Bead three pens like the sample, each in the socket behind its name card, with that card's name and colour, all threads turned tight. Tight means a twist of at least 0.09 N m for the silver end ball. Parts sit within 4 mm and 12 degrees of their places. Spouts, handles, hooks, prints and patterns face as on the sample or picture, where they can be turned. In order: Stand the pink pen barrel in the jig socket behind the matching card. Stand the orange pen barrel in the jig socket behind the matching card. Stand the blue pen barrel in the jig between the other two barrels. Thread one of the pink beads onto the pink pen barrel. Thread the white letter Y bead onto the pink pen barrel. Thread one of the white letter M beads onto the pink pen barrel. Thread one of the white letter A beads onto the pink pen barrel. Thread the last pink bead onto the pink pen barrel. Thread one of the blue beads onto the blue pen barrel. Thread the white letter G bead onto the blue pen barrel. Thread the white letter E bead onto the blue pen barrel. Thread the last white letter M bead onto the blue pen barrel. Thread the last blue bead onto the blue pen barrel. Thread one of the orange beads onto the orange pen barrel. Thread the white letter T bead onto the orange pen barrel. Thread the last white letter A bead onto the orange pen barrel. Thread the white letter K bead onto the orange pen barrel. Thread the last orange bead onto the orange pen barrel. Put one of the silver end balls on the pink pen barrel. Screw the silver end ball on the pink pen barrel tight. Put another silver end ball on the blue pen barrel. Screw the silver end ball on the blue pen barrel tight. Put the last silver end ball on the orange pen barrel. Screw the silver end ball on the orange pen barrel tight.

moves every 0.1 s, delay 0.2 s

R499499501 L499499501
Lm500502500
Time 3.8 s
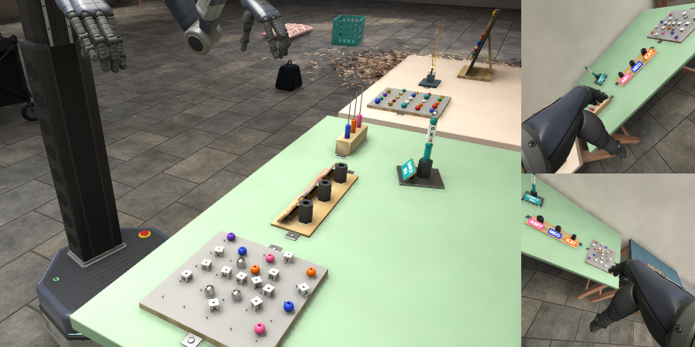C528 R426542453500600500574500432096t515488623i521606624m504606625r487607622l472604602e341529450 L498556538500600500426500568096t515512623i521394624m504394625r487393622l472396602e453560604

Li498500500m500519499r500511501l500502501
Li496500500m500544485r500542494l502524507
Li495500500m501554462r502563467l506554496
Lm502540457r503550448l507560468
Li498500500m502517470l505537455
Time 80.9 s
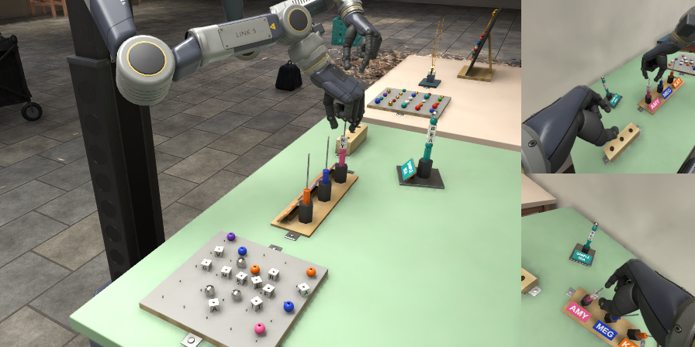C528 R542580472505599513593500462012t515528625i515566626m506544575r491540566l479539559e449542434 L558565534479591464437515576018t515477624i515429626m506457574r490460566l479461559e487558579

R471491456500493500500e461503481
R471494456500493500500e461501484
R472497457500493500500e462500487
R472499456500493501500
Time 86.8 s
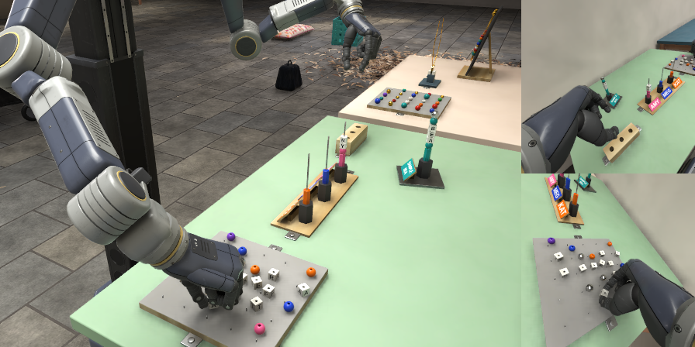C528 R482609373497599513597500523004t515532625i516557626m506544572r491540564l479539558e413535413 L558564533479591464437515576018t515477624i515429626m506457574r490460566l479461559e487558579

R508458516500505500500
R514458524500506500500e481499502
R518462530500507500500e485499502
R521468535501507500500e492501503
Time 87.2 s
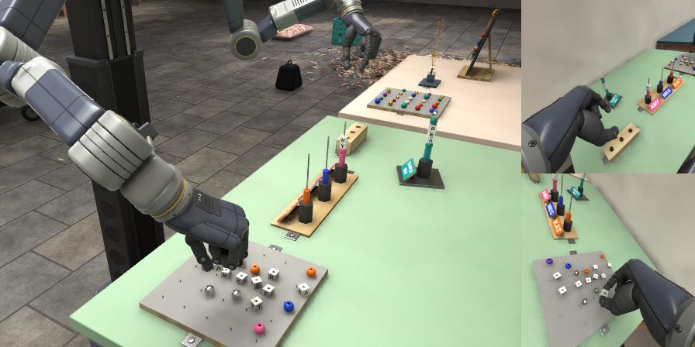C528 R484594378498599513599500516004t515532625i516557626m506544572r491540564l479539558e404535414 L558564533479591464437515576018t515477624i515429626m506457574r490460566l479461559e487558579

R523473539501507500500e497503503
R525478540500507500500e502504502
R526482542500506500500e506504502
R526485543501506499500e510504502
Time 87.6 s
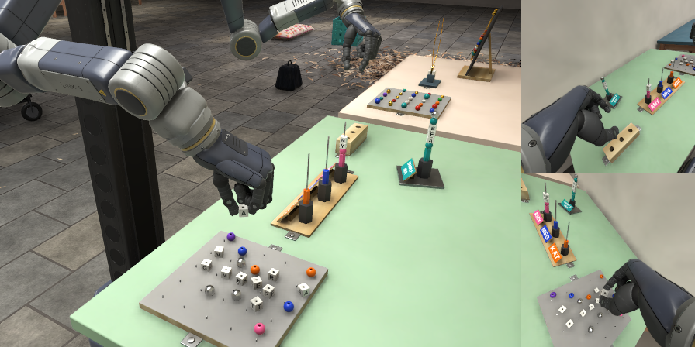C528 R494581393499599513600500505004t515532625i516557626m506544572r491540564l479539558e399536415 L558565533479591464436515576018t515477624i515429626m506457574r490460566l479461559e487558579

R526488543501507499500e513504501
R526490544500507500500e517504500
R526492544500507500500e522504501
R527494544500507500500e525505502
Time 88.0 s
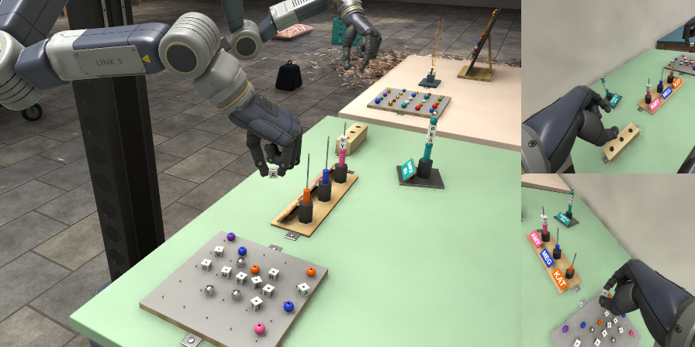C528 R507574414501599514600500495004t515532625i516557626m506544572r491540564l479539558e405538416 L558565533479591464437515576018t515477624i515429626m506457574r490460566l479461559e487558579

R527495544500506499500e529505503
R527497544501506499500e531504504
R526498544501507500500
R526499544500507500500
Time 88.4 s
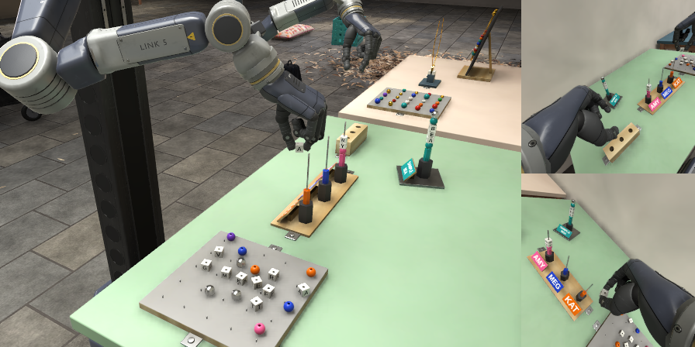C528 R517572431502599513599500487004t515532625i516557626m506544572r491540564l479539558e413540417 L558565533479591464437515576018t515477624i515429626m506457574r490460566l479461559e487558579

R526499544500507500500
R526501544500507500500e540499511
R526502543500507499500e540497513
R526503542500507499500e540496516
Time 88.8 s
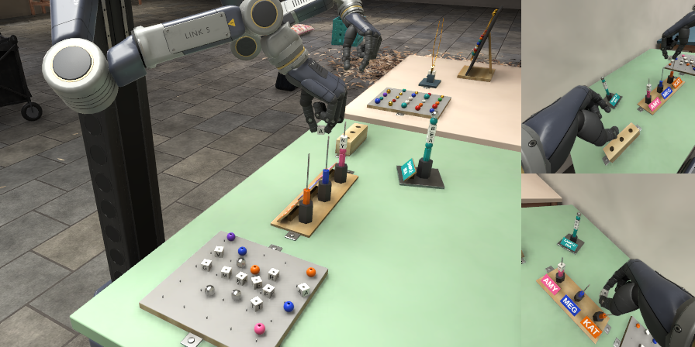C528 R529572450503599514597501476004t515532625i516557626m506544572r491540564l479539558e429541420 L558565533479591464437515576018t515477624i515429626m506457574r490460566l479461559e487558579

R524503540500506499500e538495518
R518502532500505499500
R512502522
R507501512500502500500
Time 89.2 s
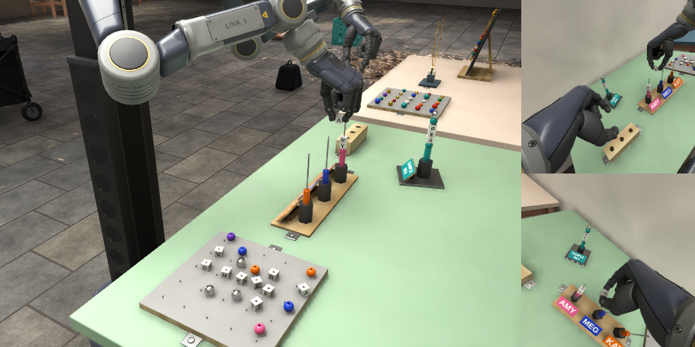C528 R540574468504599513595500467004t515532625i516557626m506544572r491540564l479539558e446539427 L558565534479591464437515576018t515477624i515429626m506457574r490460566l479461559e487558579

R503500506
hold
hold
hold
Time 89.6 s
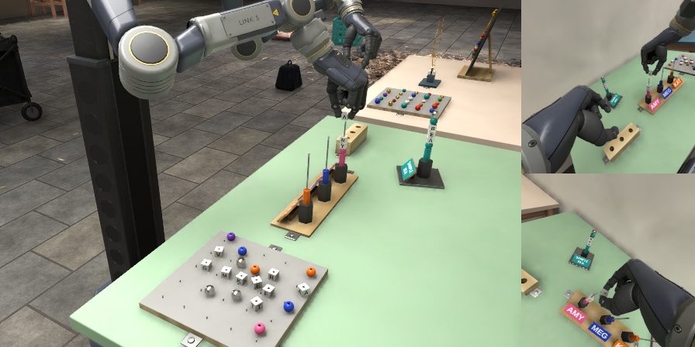C528 R544575473505599513594500465004t515532625i516557626m506544572r491540564l479539558e452538431 L558565534479591464437515576018t515477624i515429626m506457574r490460566l479461559e487558579

hold
hold
R498500499
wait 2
R498499500
hold
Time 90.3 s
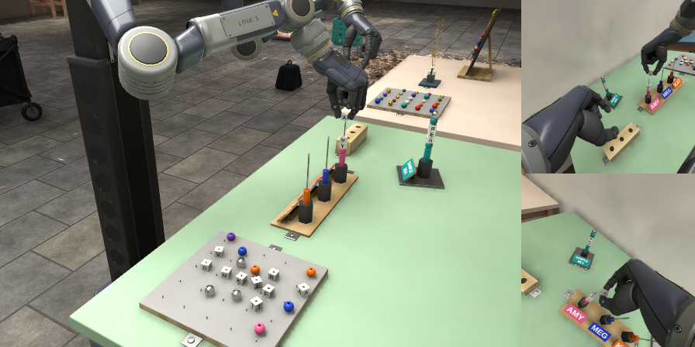C528 R543575473505599513594500465004t515532625i516557626m506544572r491540564l479539558e452539431 L558565534479591464437515576018t515477624i515429626m506457574r490460566l479461559e487558579

hold
R500500503500501500500
R502500507500502500500
R502501507
R500503505500501500500
R499504501
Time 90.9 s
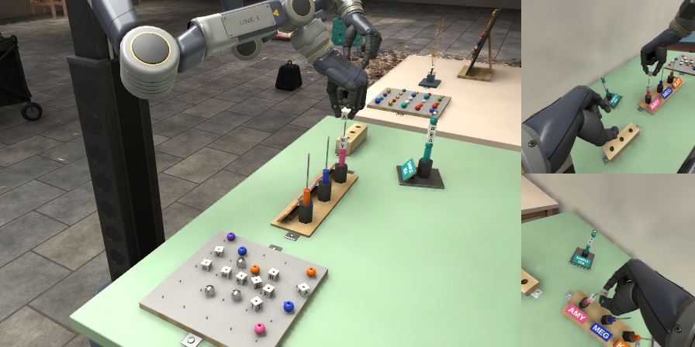C528 R544575474505599513593500464004t515532625i516557626m506544572r491540564l479539558e453538432 L558565534479591464437515576018t515477624i515429626m506457574r490460566l479461559e487558579

R499505500
R499506500
R499507500
R499509500
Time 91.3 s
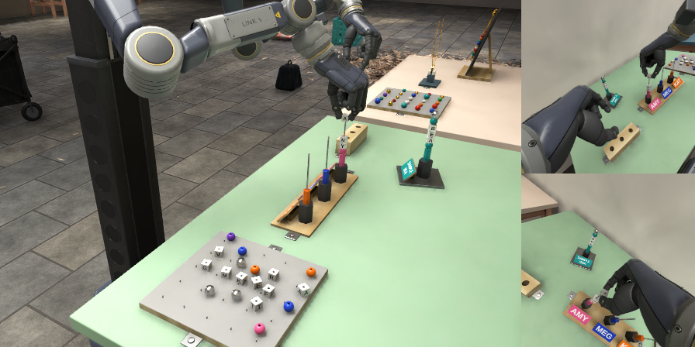C528 R544577475505599513593500463004t515532625i516557626m506544572r491540564l479539558e453539433 L558565534479591464437515576018t515477624i515429626m506457574r490460566l479461559e487558579

R498511500
R498512500
R499512499
R499509499e499500499
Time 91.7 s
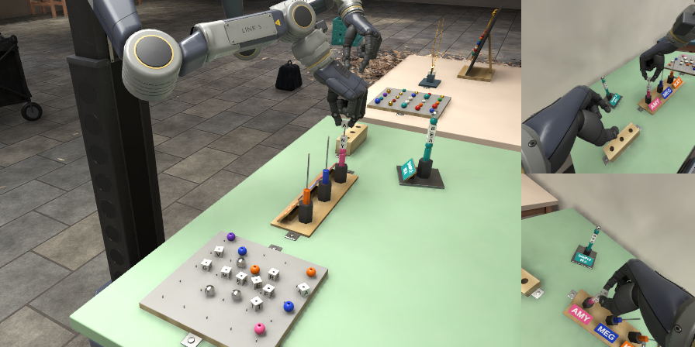C528 R544582476505599513593500463004t515532625i516557626m506544572r491540564l479539558e452541435 L558565534479591464437515576018t515477624i515429626m506457574r490460566l479461559e487558579

R498505500
hold
R499500500
hold
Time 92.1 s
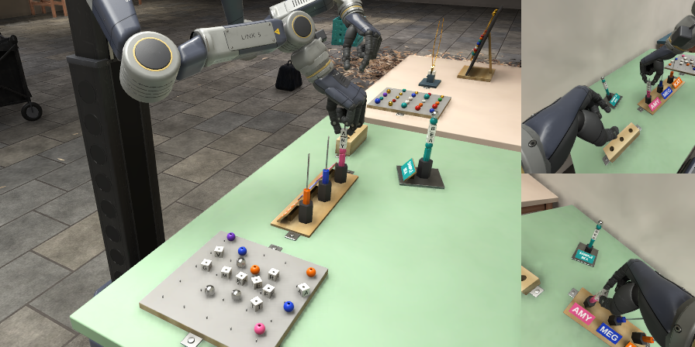C528 R544585475505599513593500463004t515532625i516557626m506544572r491540564l479539558e451541434 L558565534479591464437515576018t515477624i515429626m506457574r490460566l479461559e487558579

hold
Ri500498500
Rt500501500i500499500
Rt500499500i500501500
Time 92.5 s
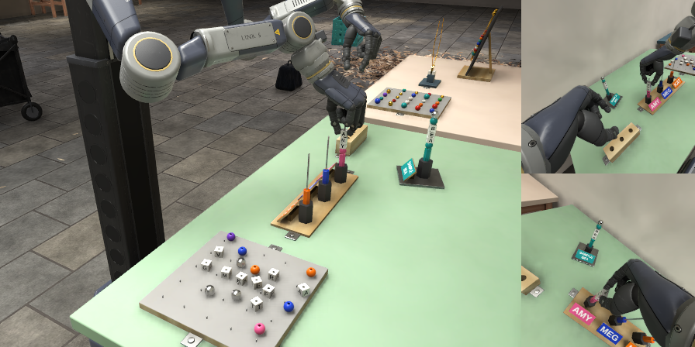C528 R544585475505599513593500463004t515532625i516557626m506544572r491540564l479539558e451541435 L558565534479591464437515576018t515477624i515429626m506457574r490460566l479461559e487558579

Rt500497500i500502499
Rt500496500i500503500
Rt500496500i499505500
Rt500498500i499507500m500500501r500500501l500500501
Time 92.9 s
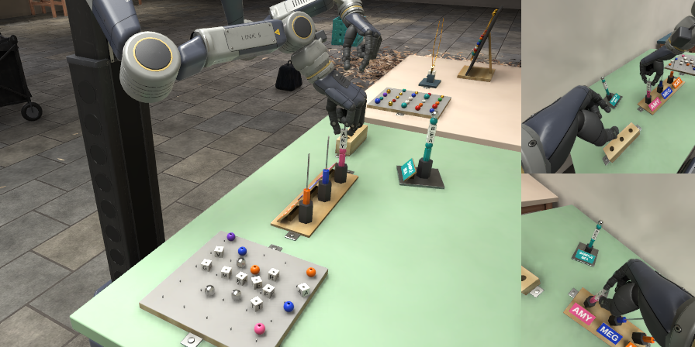C528 R545585475505599513593500463007t515530625i516559625m506544572r491540564l479539558e451541435 L558565534479591464437515576018t515477624i515429626m506457574r490460566l479461559e487558579

Rm500500502
Rt500501500r500500502l500500502
Ri500501500l500500501
R498498500
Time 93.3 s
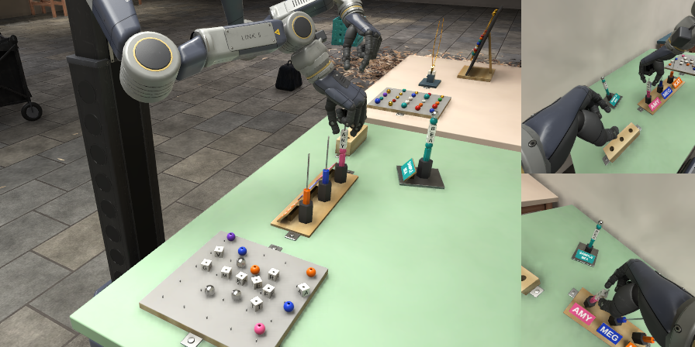C528 R545585475505599513593500463013t515527625i515565625m506544573r491540565l479539558e451541435 L558565534479591464437515576018t515477624i515429626m506457574r490460566l479461559e487558579

R498492500
R498484498
R495476491500501499500
R491473482
R486477468500501500500e485496482
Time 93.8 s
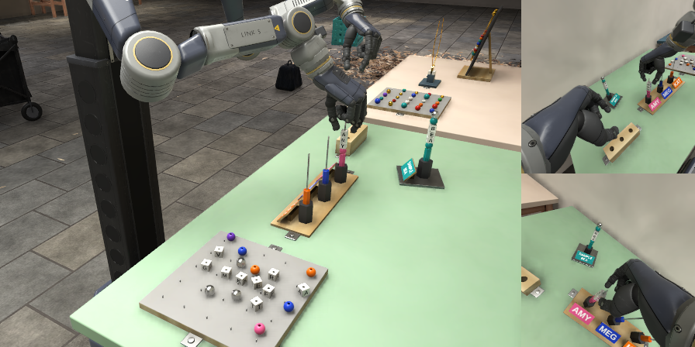C528 R544582475505599513593500463012t515528625i515565625m506544574r491540566l479539559e452540434 L558565534479591464437515576018t515477624i515429626m506457574r490460566l479461559e487558579

R481483457e477498479
R478490452500502500500e470502481
R478495452e468503485
R478497452500501500500e468502487
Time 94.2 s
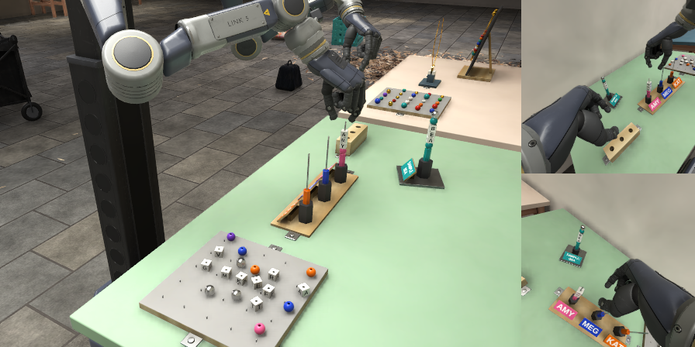C528 R539572463506599512592500461012t515528625i515565625m506544574r491540566l479539559e445540427 L558565534479591464437515576018t515477624i515429626m506457574r490460566l479461559e487558579

R478499451500502501500
R479500451
R479501451500501500500
R478503451500502500500e472499493
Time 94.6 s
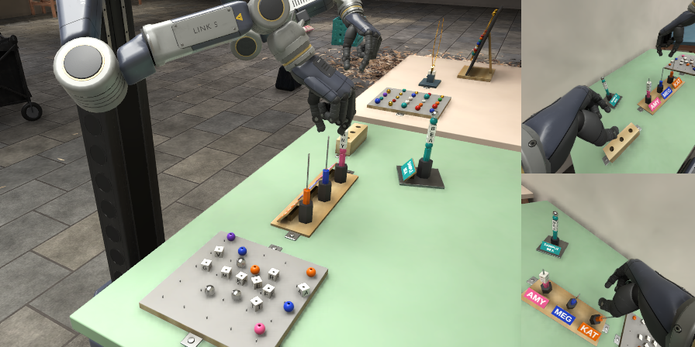C528 R529571439506599513591500458012t515528625i515565625m506544574r491540566l479539559e428541420 L558565533479591464437515576018t515477624i515429626m506457574r490460566l479461559e487558579

R478505451e475497493
R479506451500501500500e477497495
R479506452500502500500e480497496
R479508453e482496497
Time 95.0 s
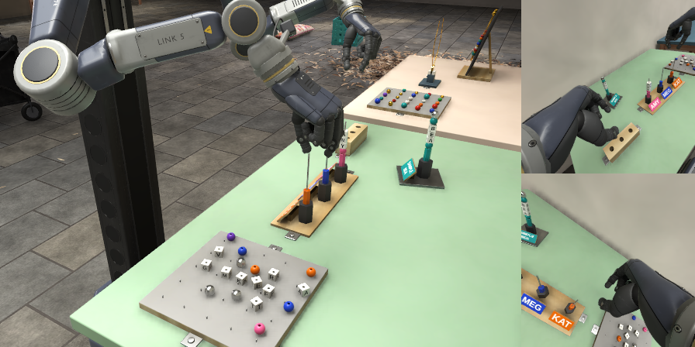C528 R522572420506599513590500457012t515528625i515565625m506544574r491540566l479539559e418541418 L558565533479591464436515576018t515477624i515429626m506457574r490460566l479461559e487558579

R479509453e485496497
R479511453500502500500e488496497
R479514453e491495496
R480516454499502500500e494495496
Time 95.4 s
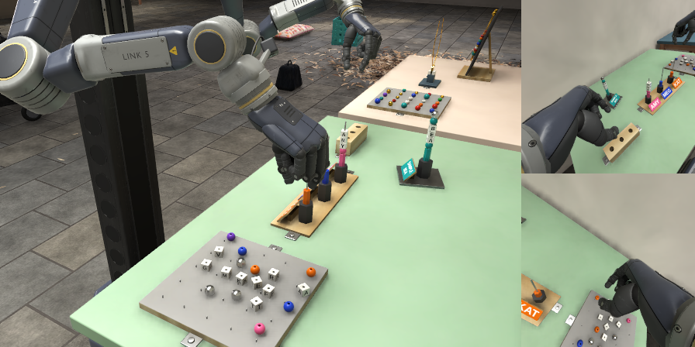C528 R513576399506599513589500455012t515528625i515565625m506544574r491540566l479539559e410540417 L558564533479591464437515576018t515477624i515429626m506457574r490460566l479461559e487558579

R480519455e497496496
R481524458500502500500e501497497
R483528461e505498498
R486534468e509499499
